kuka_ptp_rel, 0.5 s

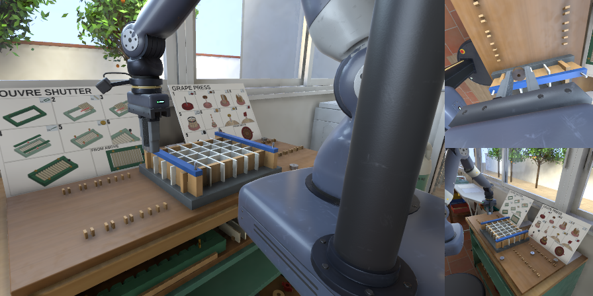R joints -40 37 94 0 49 -69, 392 277 151, 0 0 -100, 95 32 0, 27. Torso joints 513. Base. Camera -182 360 317, 87 -40 -29, -42 -91 2

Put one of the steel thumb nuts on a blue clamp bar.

PTP_REL {A1 2.36, A2 -9.97, A3 18.87, A4 -0.21, A5 -8.86, A6 -34.97}
GRIP(0.0)
